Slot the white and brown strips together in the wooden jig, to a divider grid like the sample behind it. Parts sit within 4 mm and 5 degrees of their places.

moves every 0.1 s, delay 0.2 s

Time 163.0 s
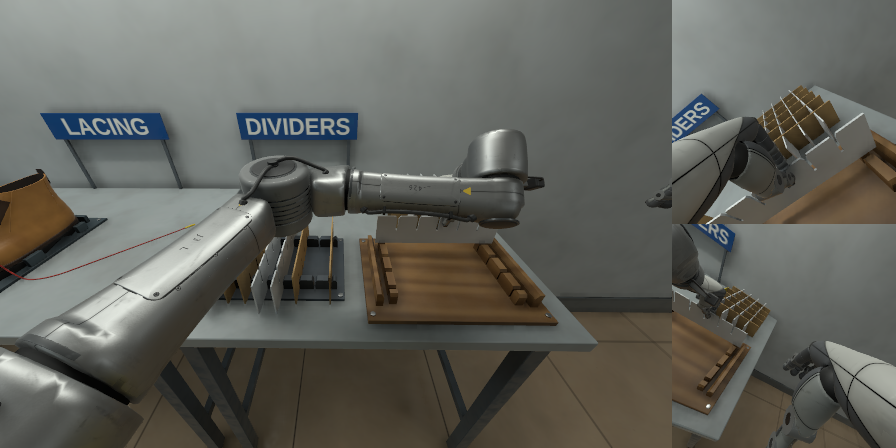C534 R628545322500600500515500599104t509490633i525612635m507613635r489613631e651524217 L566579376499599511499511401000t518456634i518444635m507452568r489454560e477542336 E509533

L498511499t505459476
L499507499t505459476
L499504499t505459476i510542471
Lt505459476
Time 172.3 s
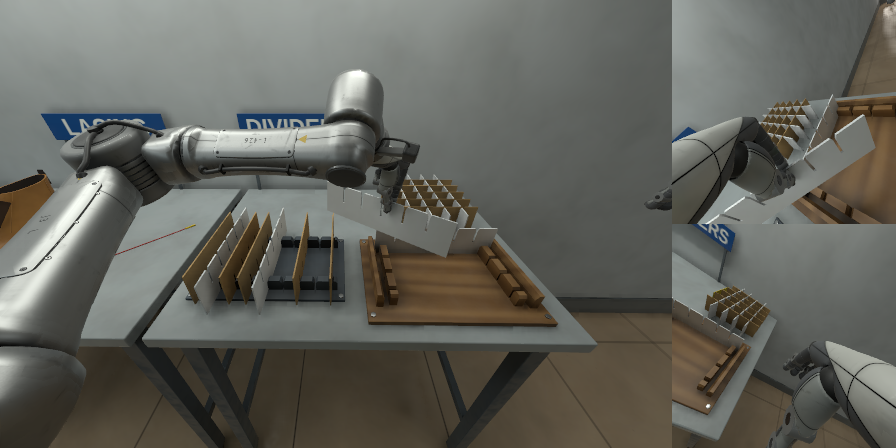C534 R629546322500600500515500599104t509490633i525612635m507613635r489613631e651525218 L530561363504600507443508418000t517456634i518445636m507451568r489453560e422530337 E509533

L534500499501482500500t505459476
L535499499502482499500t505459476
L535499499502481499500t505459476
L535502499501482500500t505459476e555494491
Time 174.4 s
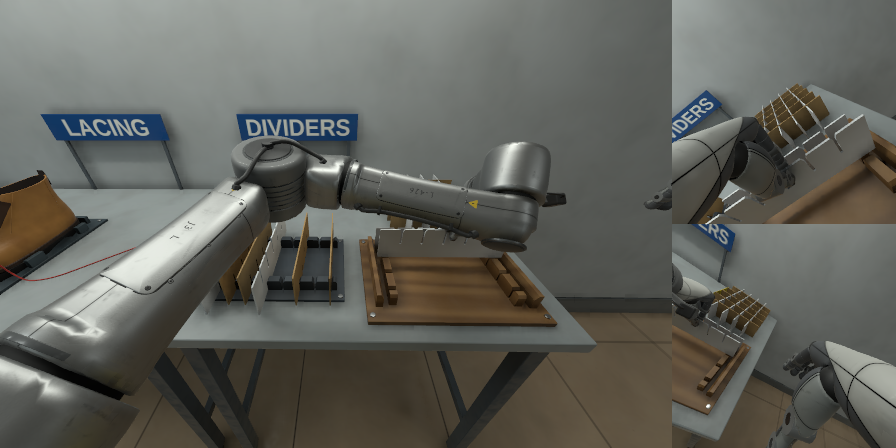C534 R628546322500600500515500599104t509490633i525612635m507613635r489613631e651525217 L567580364500599511500511401000t517456633i518444636m507451568r489453560e476535335 E509533

L498511499t504460477e502504500
L499508499t504460476
L499504499t504460476
Lt504460476i510544470
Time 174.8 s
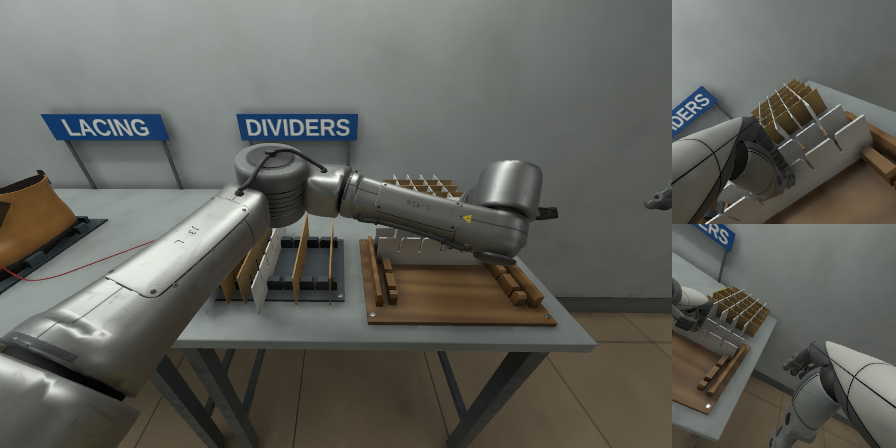C534 R628546322500600500515500599104t509490633i525612635m507613635r489613631e651525217 L566586364500599512500512401000t517456633i518444636m507451568r489453560e476538336 E509533

Lt504460477
Lt504460477
Lt504460477
Lt503465481i508539476
Lt501484494i503518493
Lt500501500i500499500
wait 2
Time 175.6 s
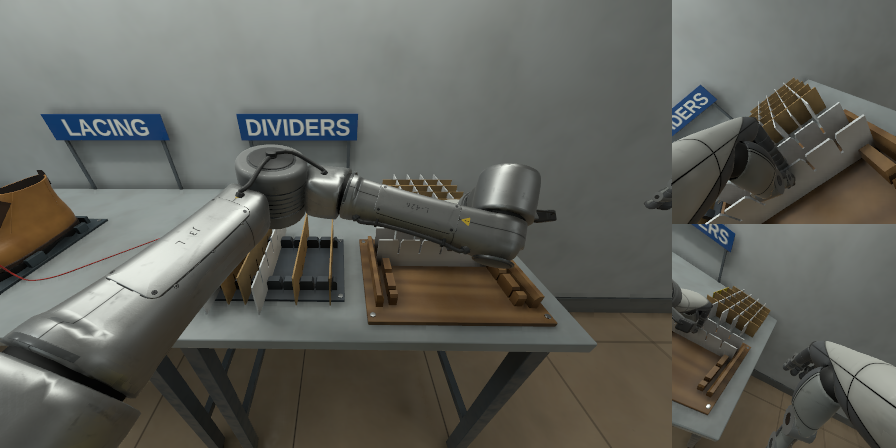C534 R628546322500600500515500599104t509490633i525612635m507613635r489613631e651525217 L566587364500599511500511401000t517457634i519444636m507451568r489453560e476538336 E509533

Lt500500499i499500499
Lt500501499i500499499
Lt499505500i499493499m500500502r500501502
Lt499508500i499490499m500501505r500503506
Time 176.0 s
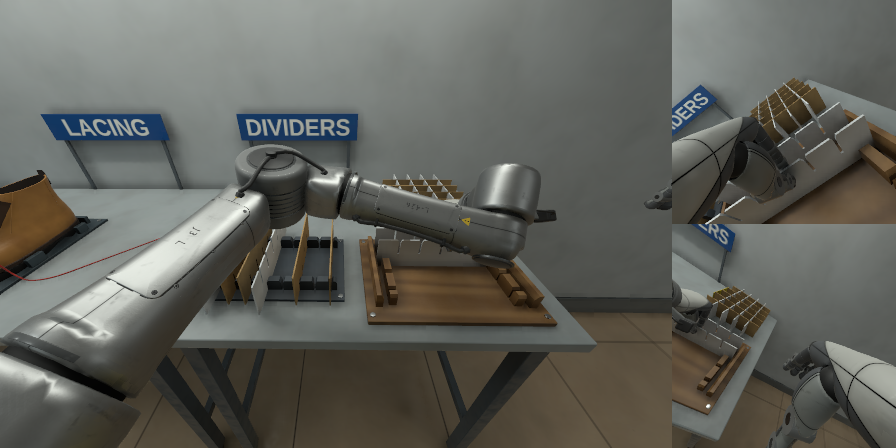C534 R628546322500600500515500599104t509490633i525612635m507613635r489613631e651525217 L566587364500599511500511401000t517459634i518442636m507451568r489453560e476538336 E509533

Lt499506501i499493500m500503506r500503507
Lt500502501m500501507r500502507
L499491499t500499501i500500501r500501505
L498481499m500499504
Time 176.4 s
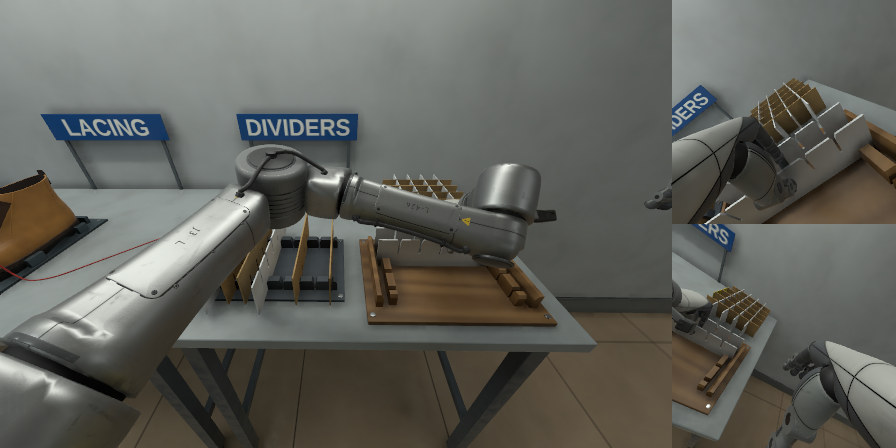C534 R628546322500600500515500599104t509490633i525612635m507613635r489613631e651525218 L566587364500599511500511401006t516466634i517434635m507453572r489456565e476538336 E509533

L489473499500503500500i500501500r500500502
L477470499500506500500m500500502
L466477500499511500500m500500502
L460488500499516500500e448495510
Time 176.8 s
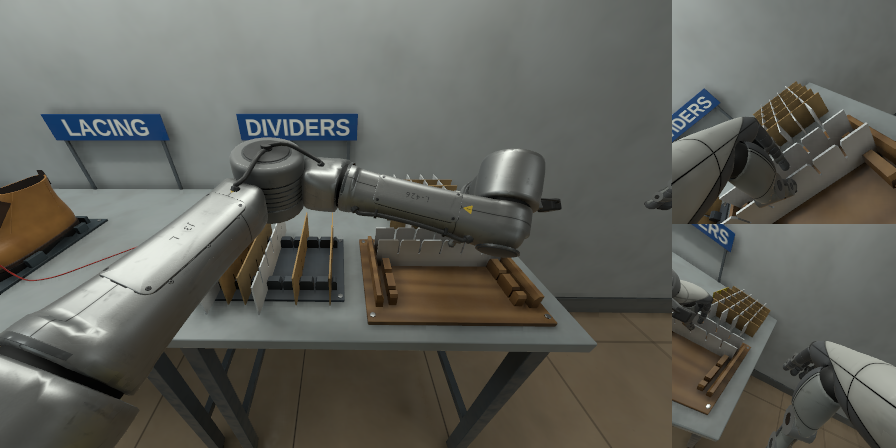C534 R628546322500600500515500599104t509490633i525612635m507613635r489613631e651525218 L565580364500599511498511401005t516465635i517434636m507453578r489457570e473535336 E509533

R499499499 L458495499499518500500m500500502e443499508
L458499499499518501500e443503505
L459500499499518501500
L459500499499518501500
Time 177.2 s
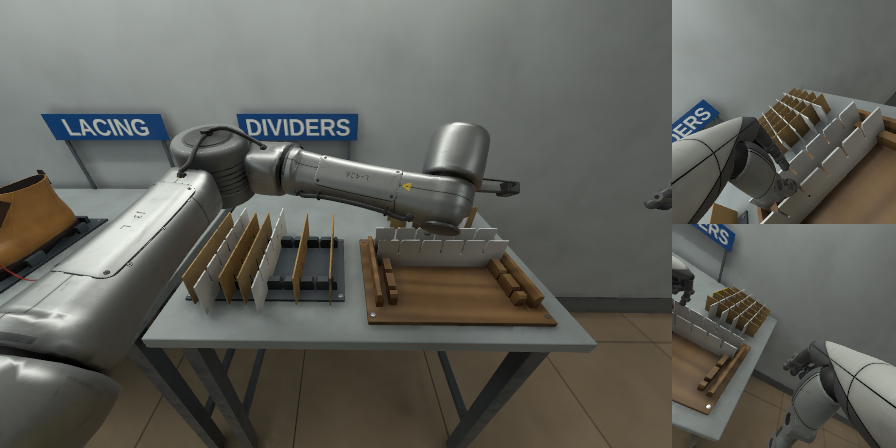C534 R628545322500600500515500599104t509490633i525612635m507613635r489613631e651525218 L549574364502599511477511403005t516465635i517434635m507453580r489457571e452532340 E509533

L458500500499518501500
L458500500499519501500
L458499499499519500500
L459500499498518500500e450502484
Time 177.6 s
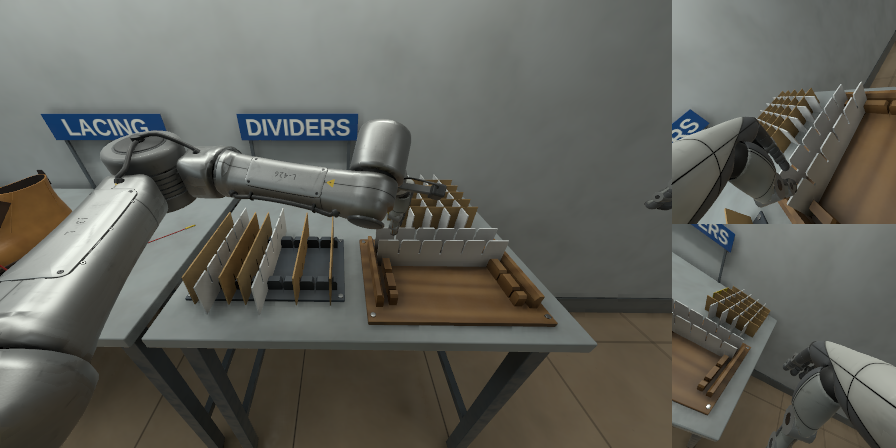C534 R628546322500600500515500599104t509490633i525612635m507613635r489613631e651526218 L532574364504599510452510413005t516465635i517434635m507453580r489457571e428534339 E509533

L459500500498518501500e452498481
L459499500499518501500
L459499500499518500500
L459500499499518500500
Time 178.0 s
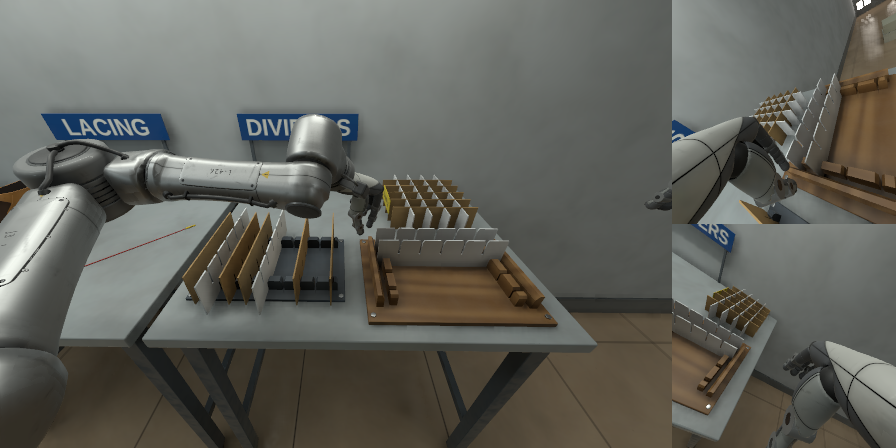C534 R629546322500600500515500599104t509490633i525612635m507613635r489613631e652526218 L514574363505600507429508430005t516465635i517434635m507453580r489457571e405535332 E509533

L459499500499518501500
L459500500498518501500
L459499500498518501500
L459500500499518501500
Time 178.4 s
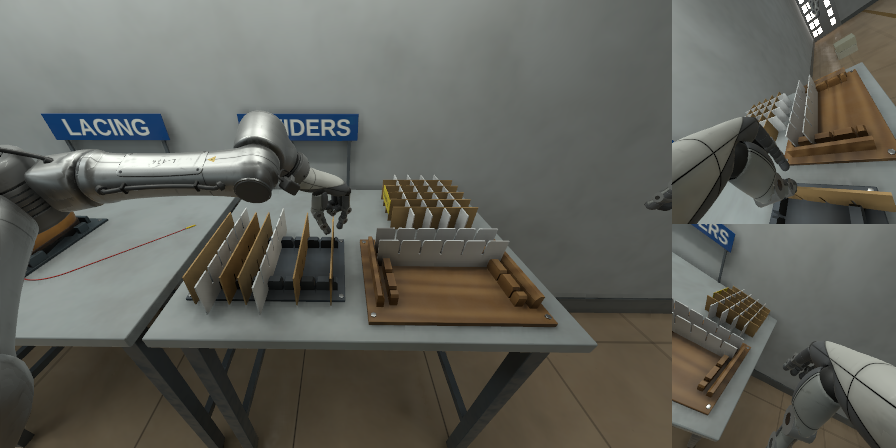C534 R629546322500600500515500599104t509490633i525612635m507613635r489613631e652526218 L497574363506600505413508451005t516465635i517434635m507453580r489457571e388535321 E509533

L459501500499518501500
L459502499499518501500
L459504499499517501500e488503488
L461507500498516501500e490504490
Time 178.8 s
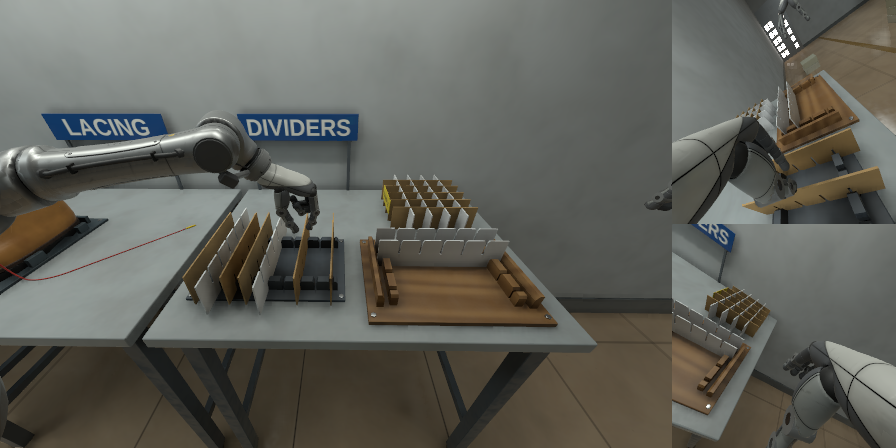C534 R629546322500600500515500599104t509490633i525612635m507613635r489613631e652526218 L479575363506600503403507477005t516465635i517434635m507453580r489457571e377535312 E509533

L471511500498512501500
L484514499499507501500
L494511499
hold
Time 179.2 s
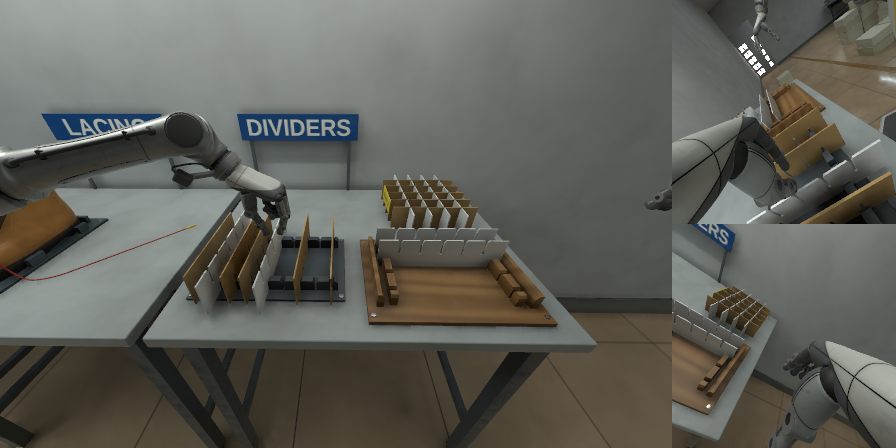C534 R629546322500600500515500599104t509490633i525612635m507613635r489613631e652526218 L464578363506600500400506499005t516465635i517434635m507453580r489457571e372536307 E509533

hold
hold
L500505498500500501500
L500511498
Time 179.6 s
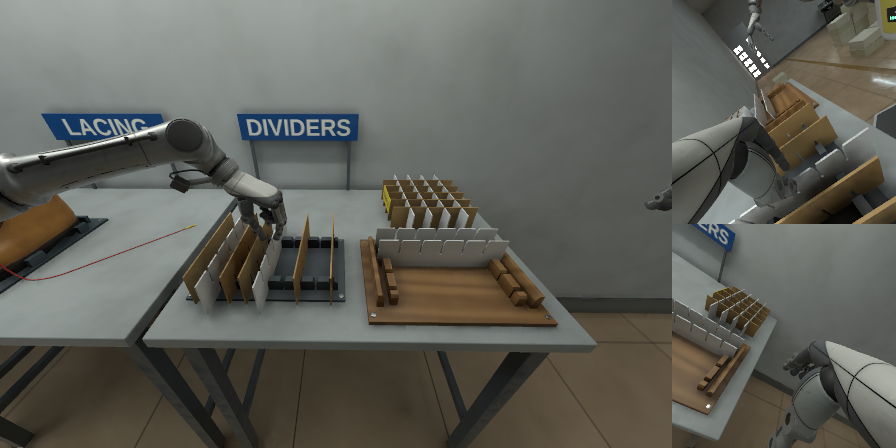C534 R629546322500600500515500599104t509490633i525612635m507613635r489613631e652526218 L463581363506600500400506501005t516465635i517434635m507453580r489457571e372538307 E509533

L500514498
L500514499
L499511499
L499506499
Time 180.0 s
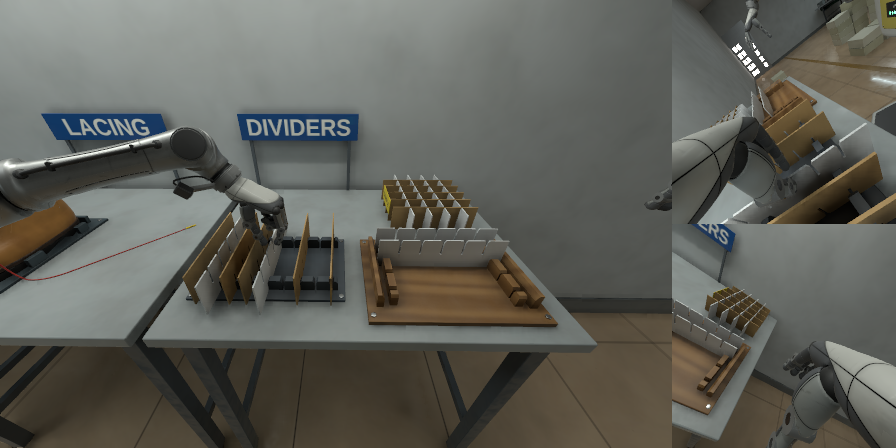C534 R629546322500600500515500599104t509490633i525612635m507613635r489613631e652526218 L463585363505600500400505501005t516465635i517434635m507453580r489457571e372539307 E509533

hold
L500500499
Lt501497500i500501500
Lt501494500i500504500
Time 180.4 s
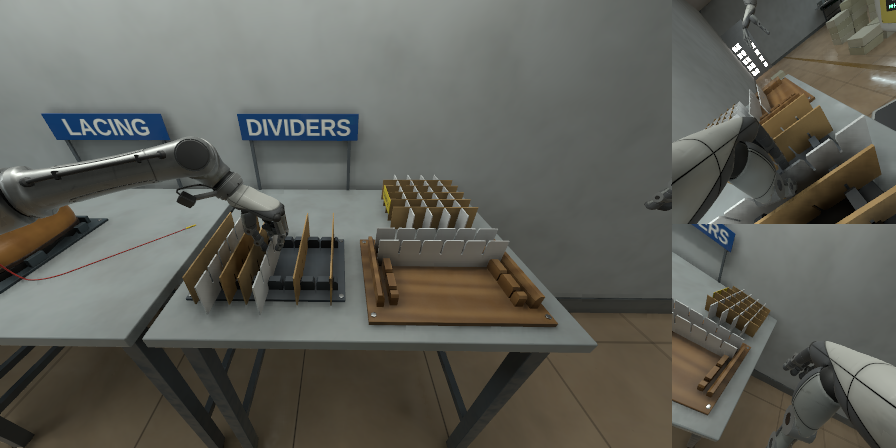C534 R629546322500600500515500599104t509490633i525612635m507613635r489613631e652526218 L463588363505600500400505501005t516465635i517434635m507453580r489457571e371541307 E509533

hold
Lt501495500i500504500
Lt501495500i501504500
Lt501495500i501504500
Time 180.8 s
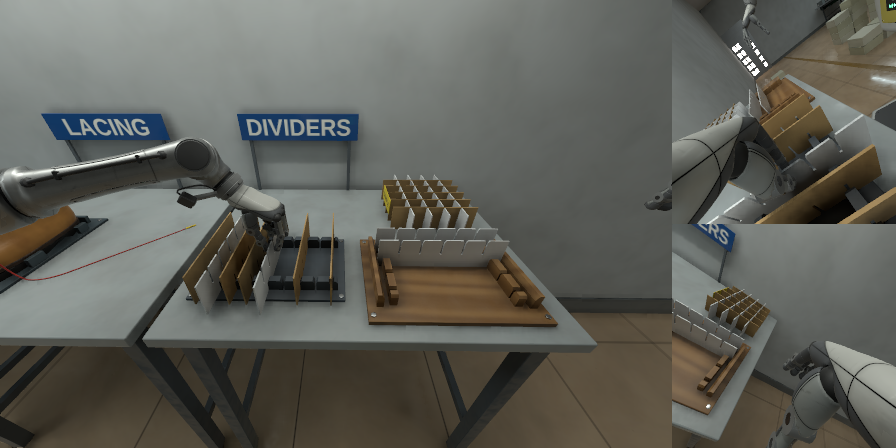C534 R629546322500600500515500599104t509490633i525612635m507613635r489613631e652526218 L463588363505600500400505501000t517460635i517437635m507453580r489457571e371541307 E509533

Li501505500
Lt501492497i501507497
Lt503475489i504523489m500500497r500500498
Lt505461478i507536478r500500497
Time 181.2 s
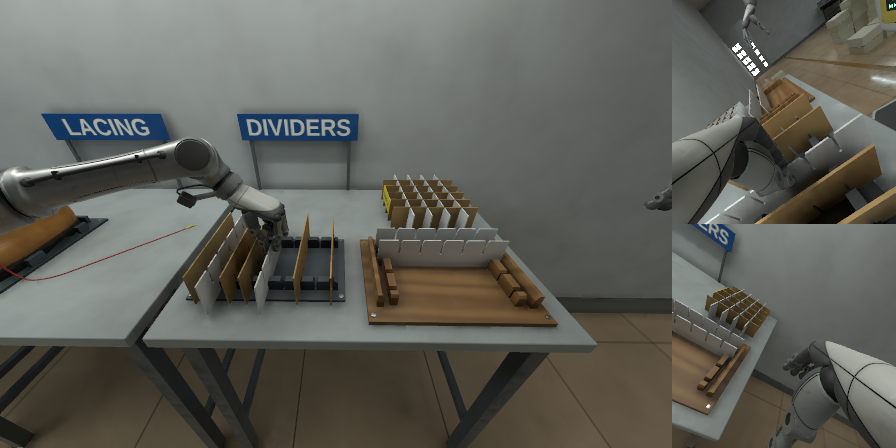C534 R629546322500600500515500599104t509490633i525612635m507613635r489613631e652526218 L463588363505600500400505501000t517457635i518440636m507453580r489457571e371541307 E509533

Lt506457474i509540474m500500496r500500497
L500497499t506458474m500500497r500500497
L500489499t506459475m500500497r500500497
L500479499t505459475i509540473m500500497r500500497
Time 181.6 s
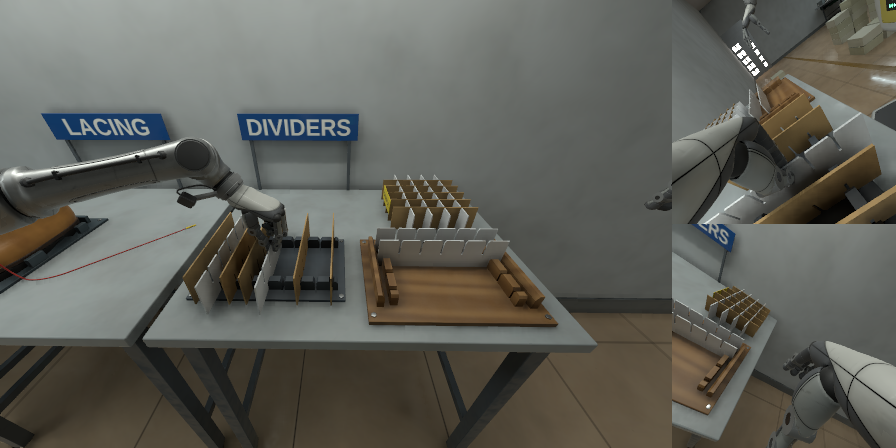C534 R629546322500600500515500599104t509490633i525612635m507613635r489613631e652526218 L463588363505600500400505501000t518454634i518442635m507453577r489457568e371541307 E509533

L500470499t505460475m500500497r500500497
L501463499500499500500t505460475m500500497r500499497e504485501
L511458498t505460475m500500497r500499497e509482506
L522457497500498500500t505460475i509541473m500500497
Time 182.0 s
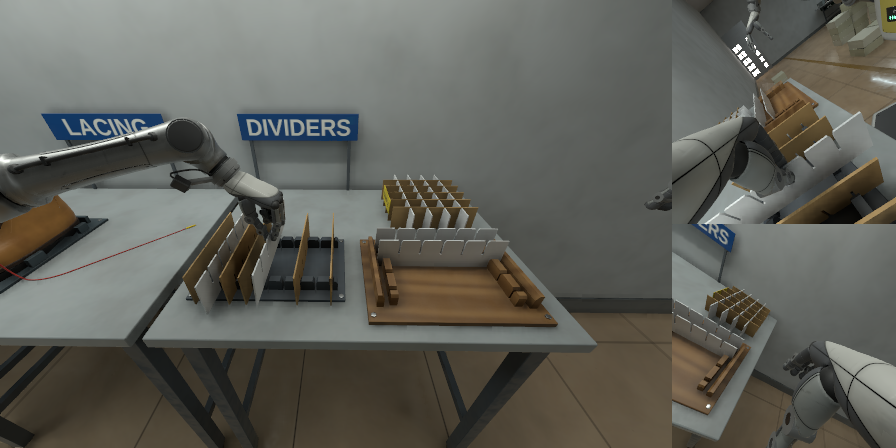C534 R629546322500600500515500599104t509490633i525612635m507613635r489613631e652526218 L463579363505600500400505501000t518453634i518441635m507453573r489456564e372538307 E509533

L533467496500493500500t505460476m500500497r500499498
L539480495501487499500t505460476m500499497
L540490494501483499500t505460476r500499499
L538495494501481499500t505460476r500498499
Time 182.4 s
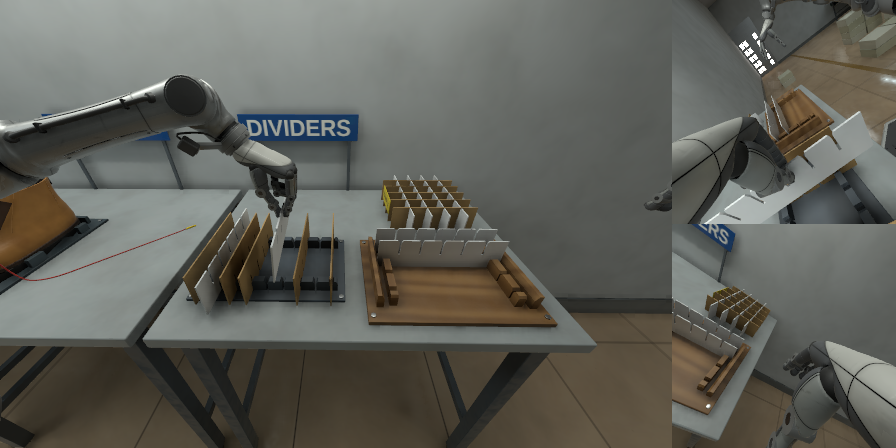C534 R629546322500600500515500599104t509490633i525612635m507613635r489613631e652526218 L474563362505600500400505493000t518453634i518441635m507453569r489455561e377531311 E509533

L537498494501481499500t505460476e517491512
L538499494501481499500t505460476e519490513
L538500494501481499500t505460476
L538500494502482498500t505460476
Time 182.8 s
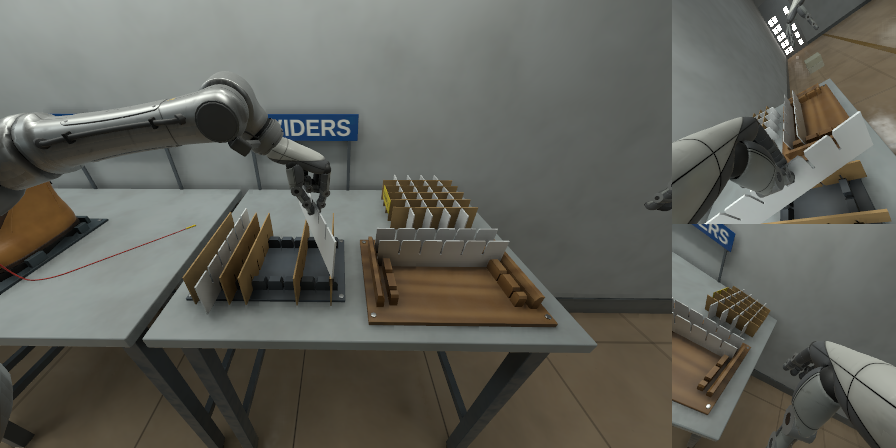C534 R629546322500600500515500599104t509490633i525612635m507613635r489613631e652526218 L491561360505600502406505466000t518453634i518441635m507452568r489453560e384527316 E509533

L537500495502482498500t505460476
L537500495501481499500t505460476
L538500494501481499500t505460476
L538500494502481499500t505460476
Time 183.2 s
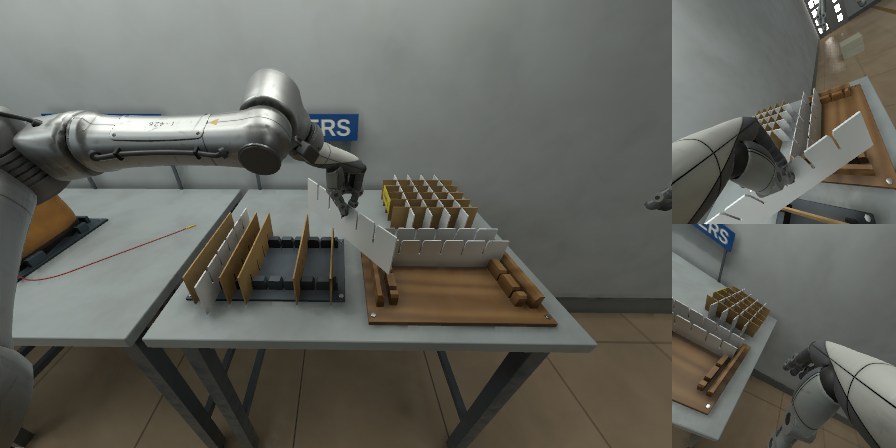C534 R629546322500600500515500599104t509490633i525612635m507613635r489613631e652526218 L508561358505600505419507441000t518453634i518441635m507452568r489453560e395524324 E509533

L537500495501481499500t505460476e547493517
L537499495501482499500t505460476e550491514
L537499494501482499500t505461476e552490511
L537500494501481500500t504461476e554490508
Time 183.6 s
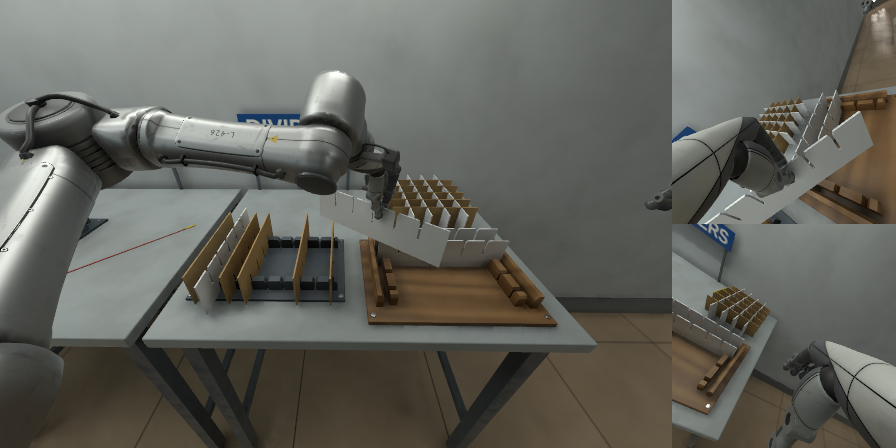C534 R629546322500600500515500599104t509490633i525612635m507613635r489613631e651526218 L524561356504600507439508421000t518453634i518441635m507452568r489453560e414521332 E509533

L537499495501481500500t504461476e556492505
L537499495501482499500t504461476e557492501
L537499495501482499500t504461476i509541472
L537500494501482499500t504461476
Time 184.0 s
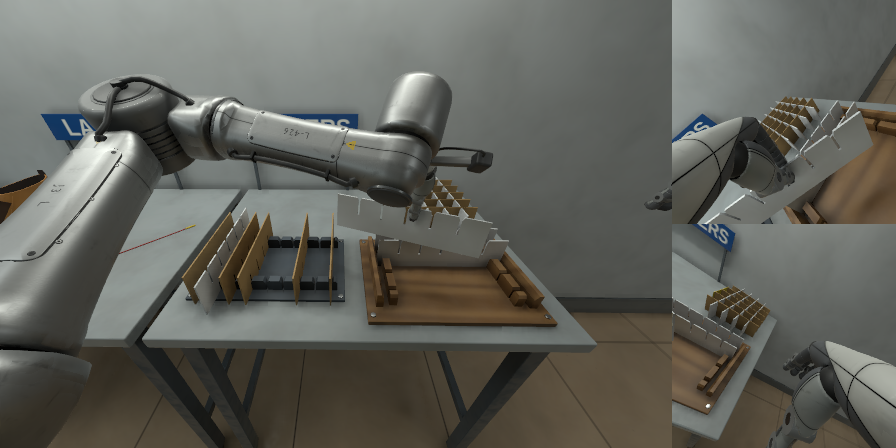C534 R629546322500600500515500599104t509490633i525612635m507613635r489613631e651525218 L541561355502600508464509407000t518453634i518441635m507452568r489453560e437516335 E509533

L538502494502482500500t504461476
L538508494502483500500t504460476
L532520495501488499500t504461476
L523530497501493499500t504461476e533516495
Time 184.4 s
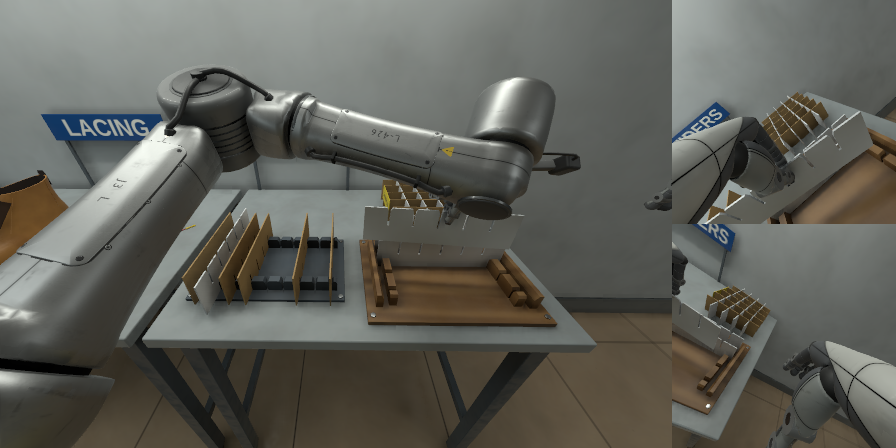C534 R628546322500600500515500599104t509490633i525612635m507613635r489613631e651525218 L558562353500600510490510401000t518453634i518441635m507452568r489453560e462514333 E509533

L511529499t504461476e518515499
L502521499t504461476e507512502
L499511498t504461476
Lt504461476
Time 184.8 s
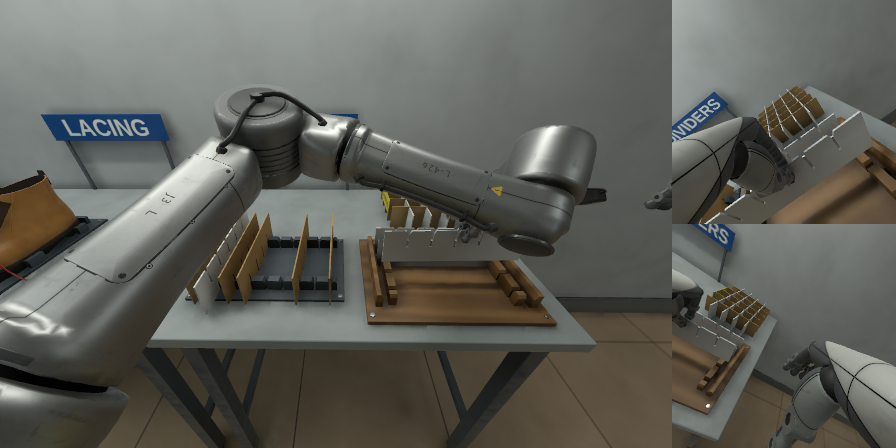C534 R628546322500600500515500599104t509490633i525612635m507613635r489613631e651525217 L566574352500599511500511401000t518453634i518441635m507452568r489453560e477519331 E509533

Lt504461476
Lt504461476
Lt504461476
Lt504461476
L498498499t504461476
